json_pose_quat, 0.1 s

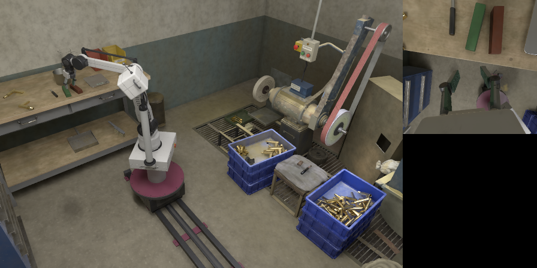R 671 -145 1031, 29 -17 -94, -48 -88 1, 53. Base. Camera -599 1881 2179, 9 -80 -60, -99 -12 1
{"arm": {"position": [0.671, -0.145, 1.031], "rotation": [0.045, 0.955, -0.243, 0.166], "gripper": 0.053}, "base": [0.000, 0.000, 0.000]}

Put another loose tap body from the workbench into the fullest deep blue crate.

{"arm": {"position": [0.670, -0.146, 1.031], "rotation": [0.044, 0.955, -0.243, 0.166]}, "base": [0.014, -0.015, 0.069]}
